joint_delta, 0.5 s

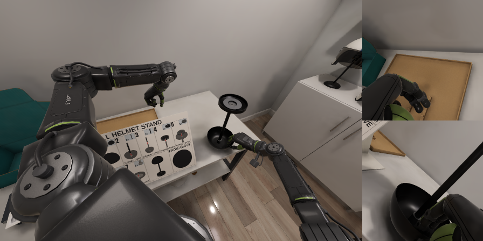R joints 47 5 -50 46 93 -47 -72, 571 68 49, 9 35 -93, 25 90 37, 0, tips 14 38 125, 23 50 124, 6 52 126, -10 43 56, -22 41 51. L joints 95 68 -101 97 67 -103 137, 445 474 228, 10 -9 -99, 31 -94 12, 24, tips 15 -28 124, 24 -66 125, 6 -67 125, -10 -40 67, -22 -39 60. Torso joints 464. Base. Head 37 46. Camera 88 51 673, 55 41 -73, 60 -80 0

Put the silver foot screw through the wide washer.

R500500500500500500500501t501512496i498493496m500496498r500500500l500500500 L430593491471520505613501t500500500i500500500m500501500r499500499l501500500 B500500500
